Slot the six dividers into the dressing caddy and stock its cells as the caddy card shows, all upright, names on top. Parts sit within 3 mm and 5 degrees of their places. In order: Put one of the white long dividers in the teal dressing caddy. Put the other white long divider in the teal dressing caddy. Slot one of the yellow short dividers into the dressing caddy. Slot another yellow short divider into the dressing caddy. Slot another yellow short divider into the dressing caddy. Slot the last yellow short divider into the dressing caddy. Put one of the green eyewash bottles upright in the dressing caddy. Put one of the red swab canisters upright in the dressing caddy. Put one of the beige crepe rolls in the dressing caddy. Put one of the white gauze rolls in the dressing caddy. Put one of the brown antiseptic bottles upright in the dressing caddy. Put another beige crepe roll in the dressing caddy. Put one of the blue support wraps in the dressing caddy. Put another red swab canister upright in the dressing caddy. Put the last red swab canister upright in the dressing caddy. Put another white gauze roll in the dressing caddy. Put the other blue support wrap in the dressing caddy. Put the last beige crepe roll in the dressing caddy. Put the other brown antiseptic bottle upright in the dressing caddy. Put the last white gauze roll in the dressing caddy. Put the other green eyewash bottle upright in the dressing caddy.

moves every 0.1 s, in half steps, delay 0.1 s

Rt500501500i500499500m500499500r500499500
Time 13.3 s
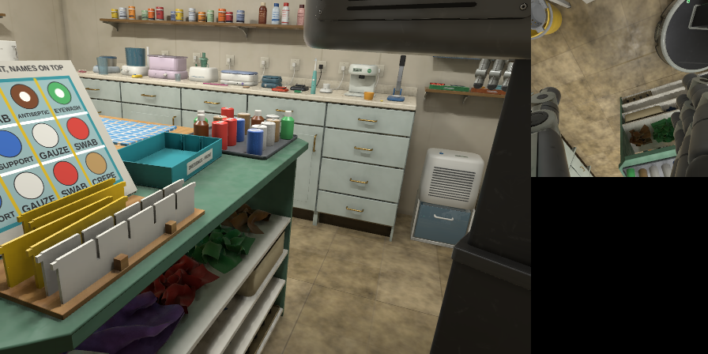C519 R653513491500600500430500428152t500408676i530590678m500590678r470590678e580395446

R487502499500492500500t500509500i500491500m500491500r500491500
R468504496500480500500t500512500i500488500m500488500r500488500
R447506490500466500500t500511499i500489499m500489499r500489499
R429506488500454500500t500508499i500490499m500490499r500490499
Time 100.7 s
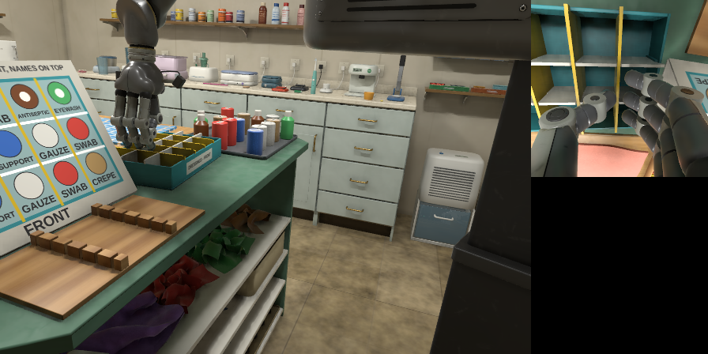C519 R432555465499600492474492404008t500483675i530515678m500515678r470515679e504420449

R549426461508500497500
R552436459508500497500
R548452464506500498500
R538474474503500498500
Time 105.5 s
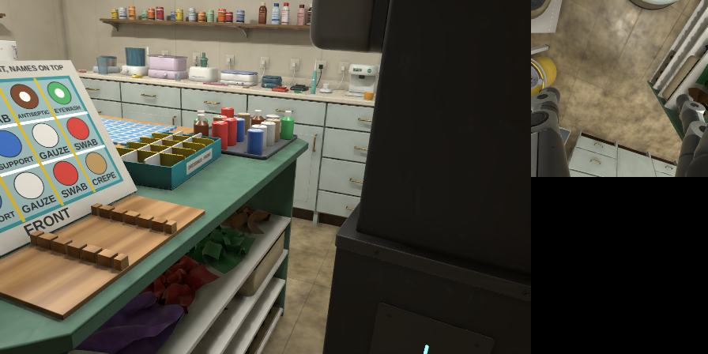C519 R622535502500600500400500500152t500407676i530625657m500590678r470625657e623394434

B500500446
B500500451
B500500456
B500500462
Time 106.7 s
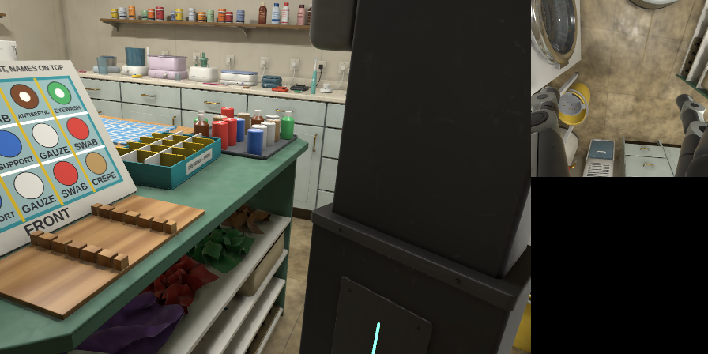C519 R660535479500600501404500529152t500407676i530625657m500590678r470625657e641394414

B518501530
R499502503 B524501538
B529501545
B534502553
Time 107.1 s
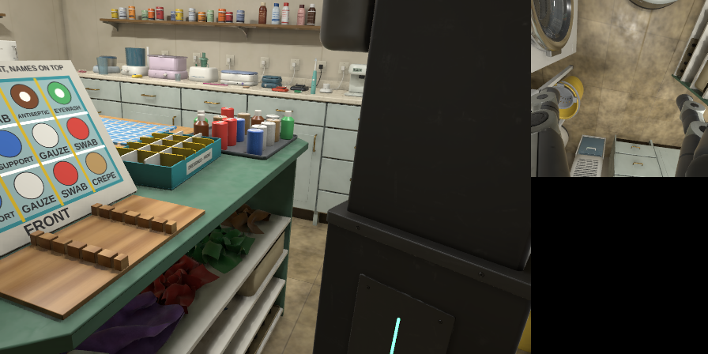C519 R654535493500600501402500521152t500407676i530625657m500590678r470625657e642394426

R499500503 B538502561
B542503565
B545503570
B547503573
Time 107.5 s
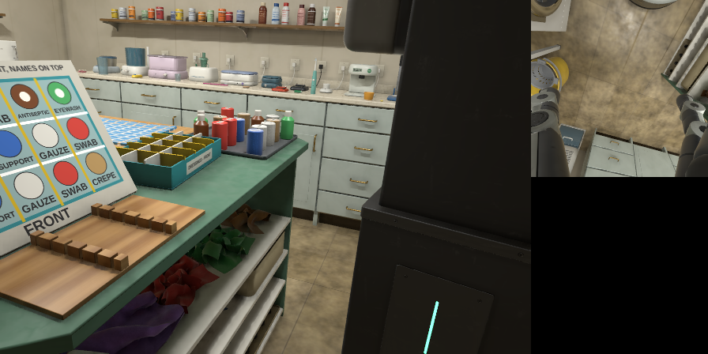C519 R640535520500600501400500502152t500407676i530625657m500590678r470625657e640394452

B548504576
R497500499 B549504578
B549504576
B549504575
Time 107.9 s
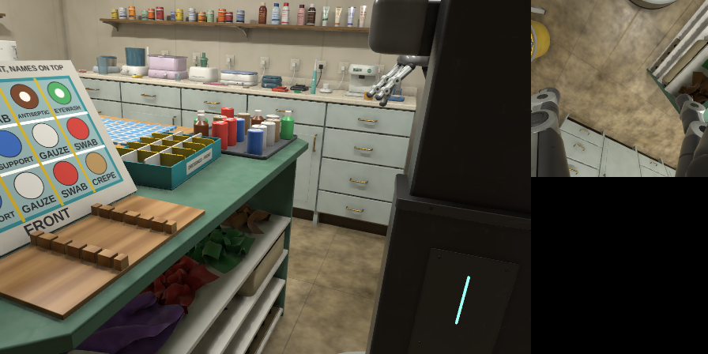C519 R614535549500600500402500479152t500407676i530625657m500590678r470625657e631394483

B547504574
B545503570
B542503564
B538503560
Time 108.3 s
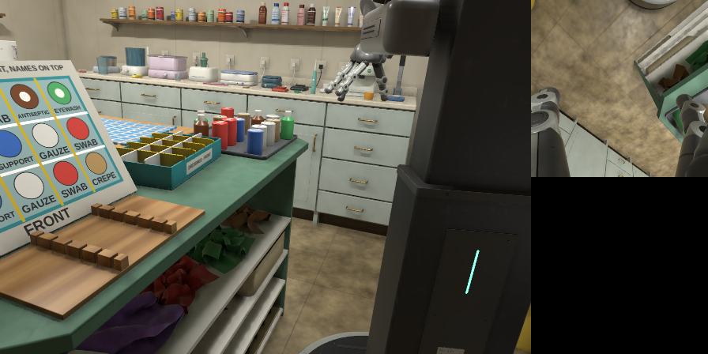C519 R584535572500600500410500457152t500407676i530625657m500590678r470625657e615394511

B534502554
R502498499 B530502545
B524502538
B519501529
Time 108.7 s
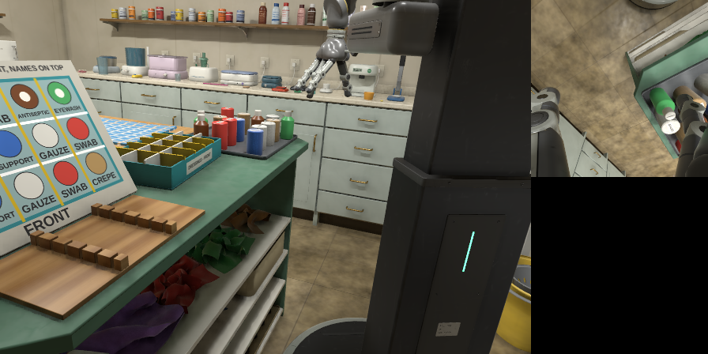C519 R558535584500600500419500442152t500407676i530625657m500590678r470625657e599394529

B513501520
R502500499 B507501512
R504500499500500500500
hold
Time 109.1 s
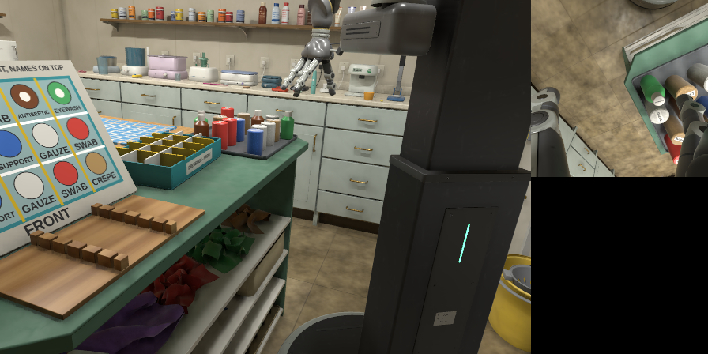C519 R548535588500600500423500437152t500407676i530625657m500590678r470625657e592394536

hold
hold
hold
hold
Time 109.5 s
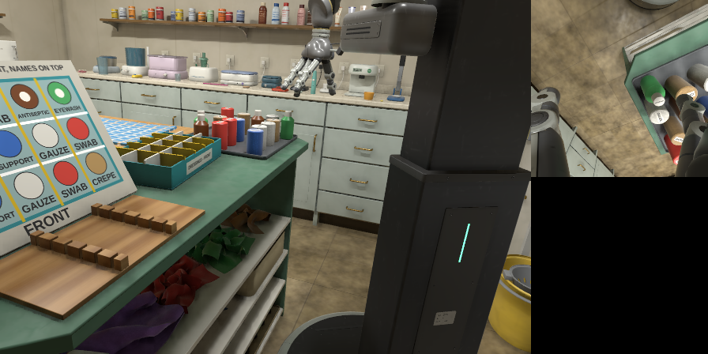C519 R548535588500600500423500437152t500407676i530625657m500590678r470625657e593394536

hold
hold
R482504495500498500500t500504500m500497500 B500500500
R462510490500496500500t500512500m500489500
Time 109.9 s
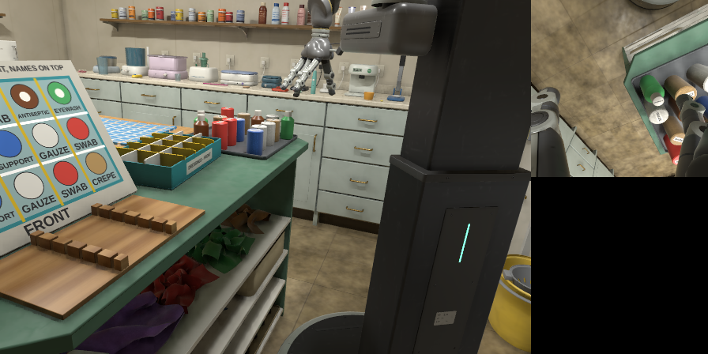C519 R548535587500600500423500436152t500407676i530625657m500590678r470625657e592394536

R443514488500492500500m500489500
R434518485500492500500t500510499m500490499
R433520483500492500500t500508499m500490499
R437522486500492500500t500507500m500489500
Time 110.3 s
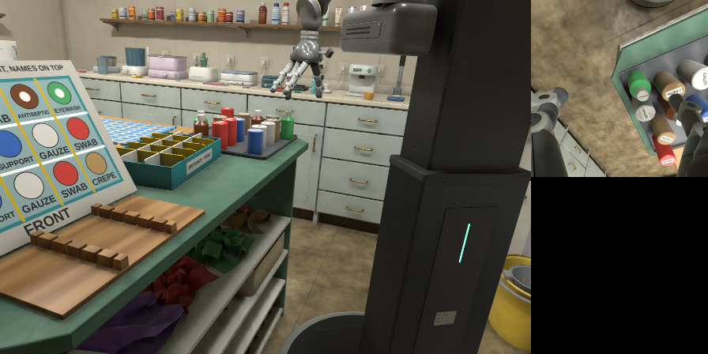C519 R537538585500600500426500433136t500419676i530625657m500578678r470625657e585397538

R452524490500494500500t500507500m500488500
R470524492501494502500t500507500m500488500
R487514495t500507500m500488500
Rt500507500m500488500
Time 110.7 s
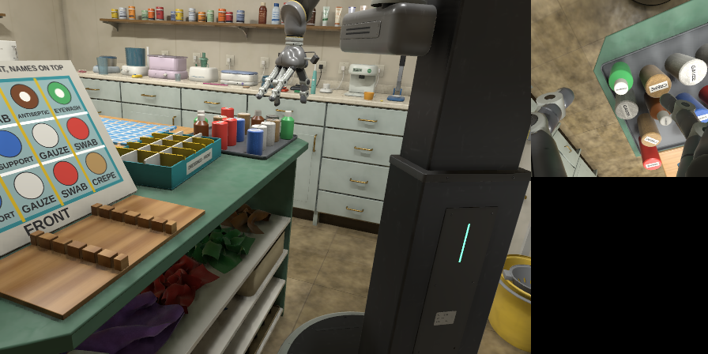C519 R526543583500600500429500430117t500426676i530625657m500567678r470625657e578402540

Rt500508500m500488500
R501500502500500500500t500509500m500488500
Rt500509500m500488500
R500500500t500509499m500488500
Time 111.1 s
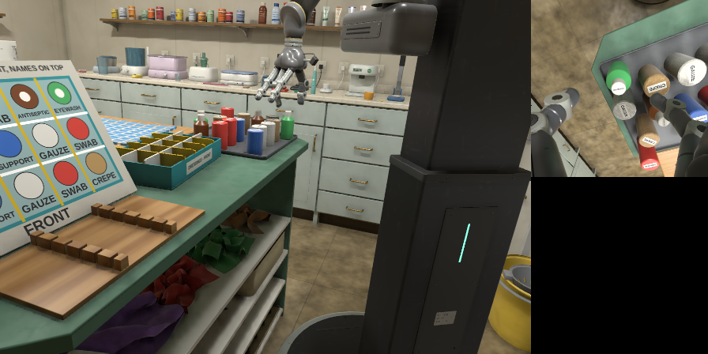C519 R525544582500600500430500429092t500435676i530625657m500551678r470625657e578402541

Rt500510500m500488500
Rt500510500m500488500
Rt500510500m500488500
Rt500511500m500490500
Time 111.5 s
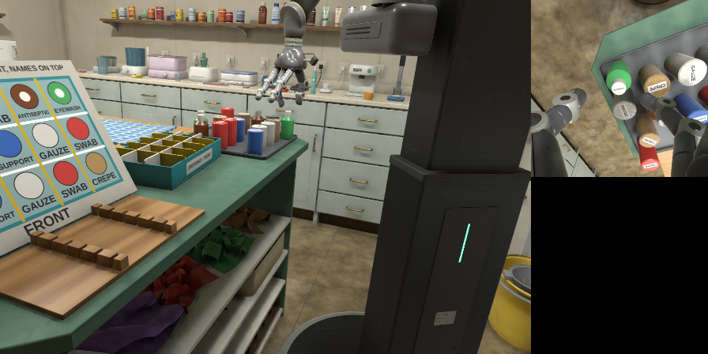C519 R525544582500600500430500429069t500445676i530625657m500537678r470625657e577402541

Rt500511500m500495500
Rt500512500m500496500
Rt500512500m500498500
Rt500512500
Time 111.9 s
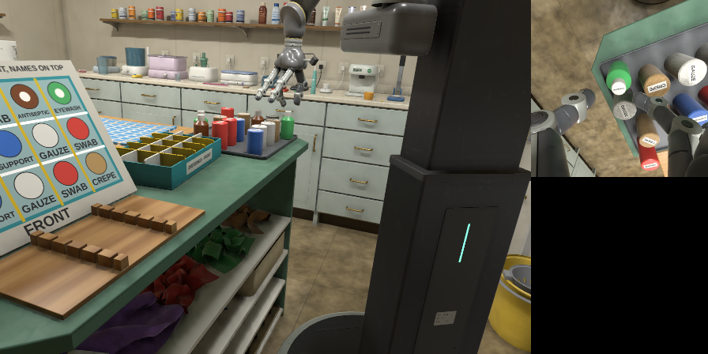C519 R525544582500600500430500429048t500457676i530625657m500528678r470625657e577402541

Rt500502499m500497499
Rt500509498i500496503m500486496r500498502
R500502500t500506500i500500499m500501500r500500499
R500512500t500504500i500501499m500503501
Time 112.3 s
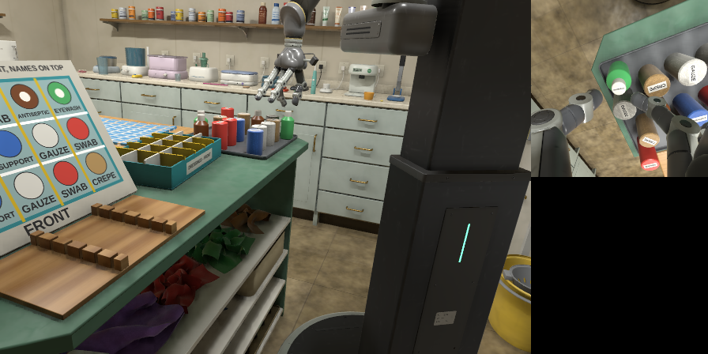C519 R525544582500600500430500429035t500465676i530624658m500523677r470624657e578402541

R500524500t500503501
R500532500r500505496
R501532502r500505496
R500528500
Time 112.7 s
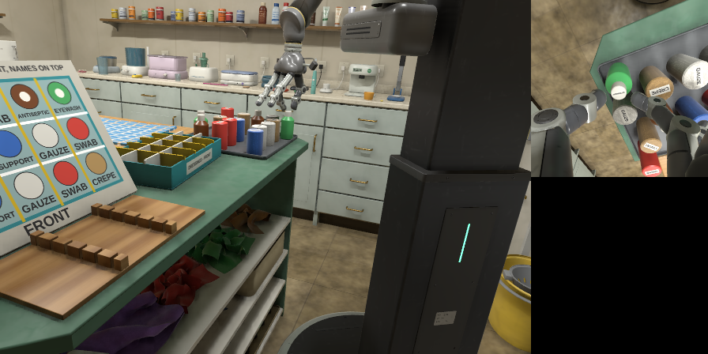C519 R525548582500600500430500429032t500470676i530625656m500526678r470620661e576405542

R500518500
R500508500
hold
hold
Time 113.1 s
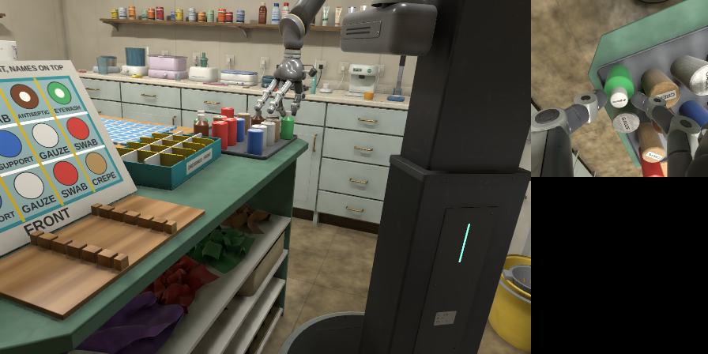C519 R525553582500600500430500429031t500471676i530625656m500526678r470625657e575408544

Rt500506500m500494500
Rt500503500m500498500
Rt500510497i500496503m500486496r500498502
Rt500505500i500500501m500496500r500499500
Rt500505500m500496501
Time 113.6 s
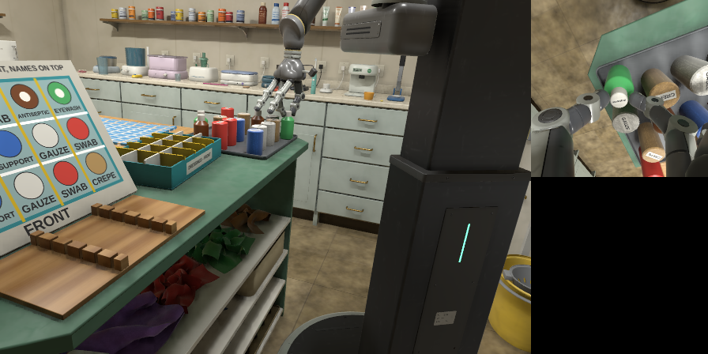C519 R525553582500600500430500429023t500475676i530624657m500522678r470625657e575408544

Rt500509497i500499501m500488496r500499501
Rt500519492i500494505m500471486r500498502
Rt500526487i500493506m500460477r500496504
Ri500492506m500462479r500492506
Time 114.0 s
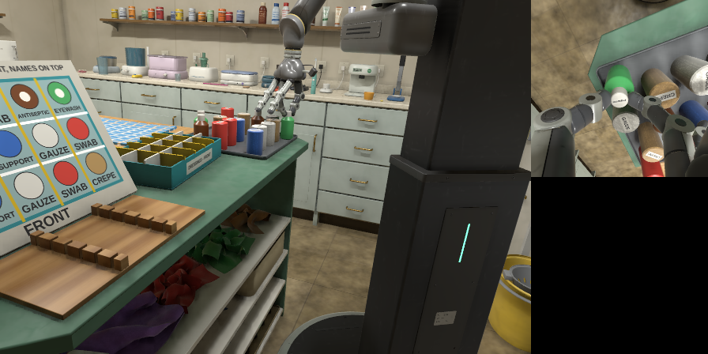C519 R525553582500600500430500429018t500478676i530622659m500519678r470621661e575408544

Rt500527487i500492506m500459477r500491507
R500492500i500492506r500492506
R500474500i500492505r500492505
R499452498i500492505r500496502
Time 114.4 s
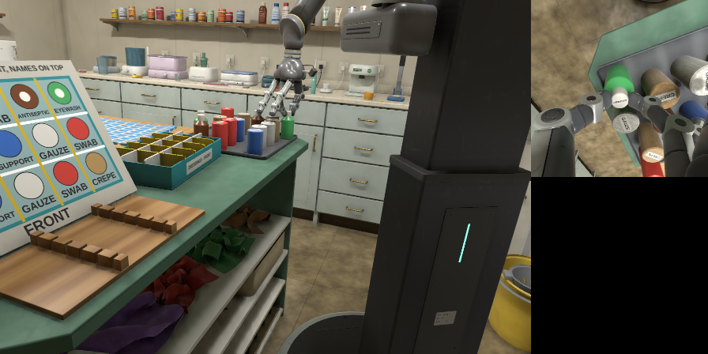C519 R525553582500600500430500429016t500479675i530613666m500519677r470612667e575407544

R497432495500504500500i500492505r500499501
R490418492500506500500i500492505r500496502
R480406485499506498500i500492505r500494504
R466406475499506498500i500493504r500496502
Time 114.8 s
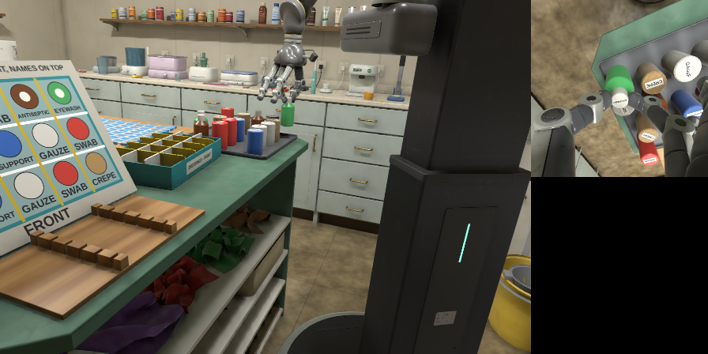C519 R524539582499600501428500431016t500479675i530604672m500519677r470608670e578398538

R447420461499506498500r500497502
R427442451499506498500
R415468444500506500500
R412486439500506500500
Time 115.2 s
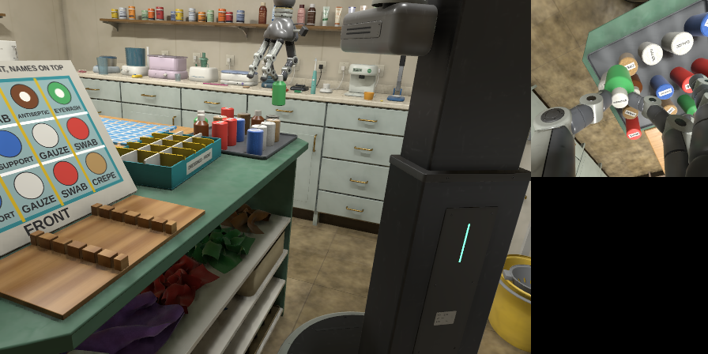C519 R513521574500600501425500434016t500479675i530597676m500519677r470602674e574388529

R412500437498506501500r500501499
R412506439498506501500
R412508439500504500500
R411508438500504500500m500458476r500498501
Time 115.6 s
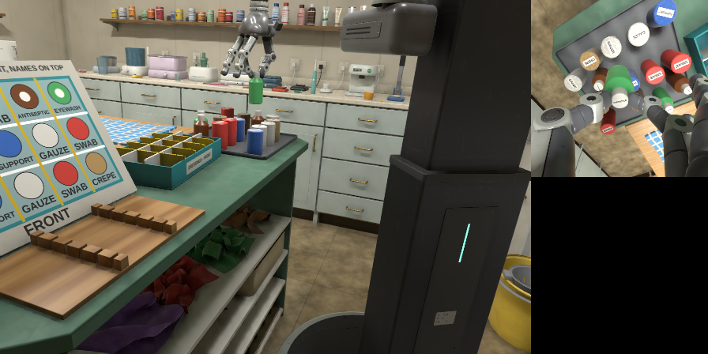C519 R493521560500600500422500438016t500479675i530597676m500519677r470602674e562389526

R411508435500506500500
R412506439500506500500
R412506439498506501500
R412508439499506503500
